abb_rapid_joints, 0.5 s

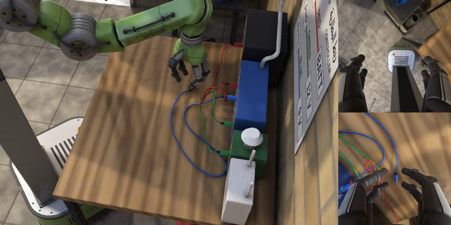R joints 28 -16 51 74 120 144 -15, 402 -383 75, -5 -2 -100, -32 95 -1, 30, tips 19 -23 147, 18 23 146, -18 23 147, -18 -23 147. L joints -15 -42 75 82 114 154 -140, 370 118 137, 0 0 -100, 0 -100 0, 126, tips 18 74 147, 18 -74 147, -18 -74 147, -18 74 147. Torso joints 802. Base. Camera -70 -1006 934, 33 51 -80, 83 -56 -1
T_ROB_R: MoveAbsJ [28.3,-16.3,51.2,74.4,120.0,144.4,-14.9], vmax, fine, tool0;
T_ROB_R: g_MoveTo 30.1;
T_ROB_R: Set_thumb [18.6,-23.1,146.9];
T_ROB_R: Set_index [18.4,23.0,146.4];
T_ROB_R: Set_middle [-18.4,23.1,146.5];
T_ROB_R: Set_ring [-18.4,-23.0,146.7];
T_ROB_L: MoveAbsJ [-15.5,-42.2,75.1,82.2,114.5,154.3,-140.0], vmax, fine, tool0;
T_ROB_L: g_MoveTo 126.1;
T_ROB_L: Set_thumb [18.4,74.0,146.6];
T_ROB_L: Set_index [18.4,-74.1,146.5];
T_ROB_L: Set_middle [-18.4,-74.1,146.5];
T_ROB_L: Set_ring [-18.4,74.1,146.5];
Set_torso [802.3];
Set_base [0.0,0.0,0.0];

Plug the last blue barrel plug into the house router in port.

T_ROB_R: MoveAbsJ [27.4,-14.6,48.1,74.2,122.7,141.3,-13.5], vmax, fine, tool0;
T_ROB_R: g_MoveTo 30.3;
T_ROB_R: Set_thumb [18.7,-23.0,147.0];
T_ROB_R: Set_index [18.4,23.3,147.1];
T_ROB_R: Set_middle [-18.4,23.4,146.4];
T_ROB_R: Set_ring [-18.4,-23.4,146.6];
